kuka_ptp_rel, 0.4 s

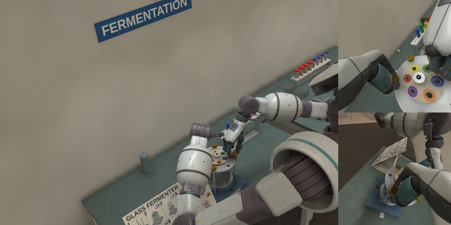R joints 57 40 -52 112 78 -72 -29, 561 -39 209, 0 1 -100, 9 100 0, 10, tips 22 37 153, 23 80 155, 8 54 92. L joints 51 35 -44 111 37 -78 25, 674 82 210, 1 1 -100, -90 44 0, 7, tips 22 -39 152, 23 -80 155, 8 -54 90. Torso joints 543. Base. Camera -386 929 1378, 70 -46 -55, -61 -78 -12

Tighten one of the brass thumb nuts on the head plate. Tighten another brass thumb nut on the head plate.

R: PTP_REL {A1 -6.82, A2 -1.12, A3 2.63, A4 10.45, A5 -31.72, A6 -4.70, A7 45.09}
R: GRIP(0.0)
R: SET_thumb({thumb_x 3.0, thumb_y 27.0, thumb_z -12.6})
R: SET_index({index_x 5.4, index_y -26.8, index_z -13.1})
R: SET_middle({middle_x 0.1, middle_y 0.2, middle_z -5.3})
L: PTP_REL {A1 6.33, A2 1.43, A3 -2.90, A4 -10.69, A5 30.89, A6 3.82, A7 -44.96}
L: GRIP(0.0)
L: SET_thumb({thumb_x -0.5, thumb_y 4.9, thumb_z 2.0})
L: SET_index({index_x -0.8, index_y -5.4, index_z 1.8})
L: SET_middle({middle_x 0.1, middle_y -1.1, middle_z -5.0})
